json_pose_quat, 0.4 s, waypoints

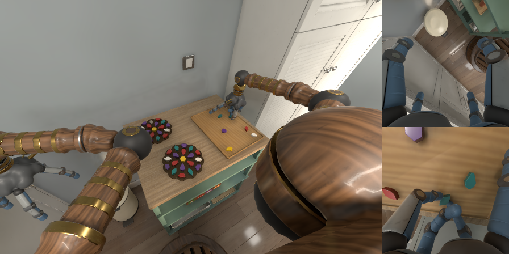R 608 -696 27, 0 1 -100, 82 -58 0, 20, tips 0 -22 179, 149 0 155, 0 17 179, 25 0 126. L 604 328 120, 0 0 -100, 0 -100 0, 195, tips 0 110 179, 110 0 179, 0 -110 179, -110 0 179. Base. Head -32 46. Camera 105 -47 714, 59 -37 -72, -53 -85 0
{"right": {"position": [0.608, -0.696, 0.027], "rotation": [0.002, -0.888, -0.461, -0.003], "gripper": 0.020, "thumb": [0.000, -0.022, 0.179], "index": [0.149, 0.000, 0.155], "middle": [0.000, 0.017, 0.179], "ring": [0.025, 0.000, 0.126]}, "left": {"position": [0.604, 0.328, 0.120], "rotation": [0.001, -1.000, 0.000, 0.001], "gripper": 0.195, "thumb": [0.000, 0.110, 0.179], "index": [0.110, 0.000, 0.179], "middle": [0.000, -0.110, 0.179], "ring": [-0.110, 0.000, 0.179]}, "base": [0.000, 0.000, 0.000], "head": [-0.557, 0.802]}

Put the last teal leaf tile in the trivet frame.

{"right": {"gripper": 0.003, "index": [0.148, 0.000, 0.155], "middle": [-0.001, 0.009, 0.177], "ring": [0.026, 0.000, 0.125]}}
